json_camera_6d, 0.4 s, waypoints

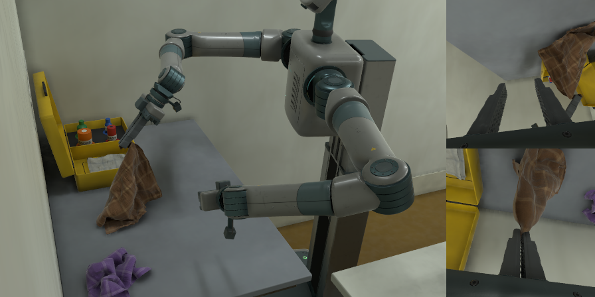R -323 -18 1604, -61 78 12, 41 45 -79, 3. L -35 132 1416, -28 2 96, -95 12 -28, 50. Base. Camera 1045, 4 -87 -49
{"right": {"position": [-0.323, -0.018, 1.604], "rotation": [0.674, 0.435, 0.597, 0.412, 0.449, -0.793], "gripper": 0.003}, "left": {"position": [-0.035, 0.132, 1.416], "rotation": [0.116, 0.993, 0.015, -0.954, 0.116, -0.277], "gripper": 0.050}, "base": [0.000, 0.000, 0.000]}

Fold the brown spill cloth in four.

{"right": {"position": [-0.264, -0.091, 1.572], "rotation": [0.540, 0.435, 0.720, 0.599, 0.403, -0.692], "gripper": 0.003}, "left": {"position": [-0.035, 0.132, 1.416], "rotation": [0.115, 0.993, 0.013, -0.954, 0.115, -0.276], "gripper": 0.050}, "base": [0.000, 0.001, 0.000]}
